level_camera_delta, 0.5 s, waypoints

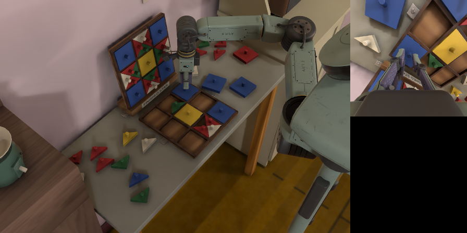R 28 1069 1040, 0 100 0, -3 0 -100, 19. Base. Camera 1133, -1 77 63, 100 1 0

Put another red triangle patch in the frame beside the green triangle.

R609495660499504499512 B500500500
